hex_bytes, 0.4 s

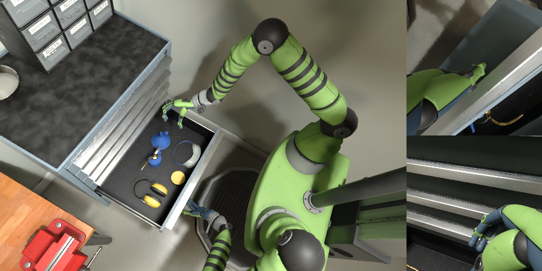R 38 1022 522, -27 88 -38, -91 -10 41, 66, tips 15 0 145, 23 81 144, 6 81 144. L 126 1167 204, -69 -20 69, 14 -98 -15, 0, tips 73 -112 91, 22 -80 121, 5 -84 129. Camera 1384, 16 90 41, 98 -17 0

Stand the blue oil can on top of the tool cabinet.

6ED7E1C987E08657B0713800800800800800800800800800800800800800800800FFF80080080080F80D803800800800
